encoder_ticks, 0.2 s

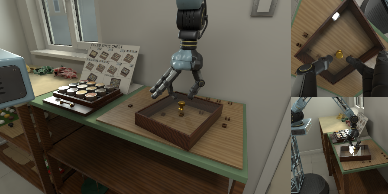R joints 36 44 26 110 -32 34 -124, 655 -168 129, -1 1 -100, -70 71 1, 40, tips 0 -33 176, 30 118 163, 0 30 178, -30 119 162. Torso joints 578. Base. Camera 94 -456 381, 69 60 -40, 66 -76 0
2455,2549,2339,3297,1684,2438,640,40,0,-33,176,30,118,163,0,30,178,-30,119,162,578,0,0,2048

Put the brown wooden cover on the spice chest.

2455,2548,2339,3298,1684,2437,640,40,0,-33,176,30,124,156,0,30,178,-30,124,156,578,0,0,2048
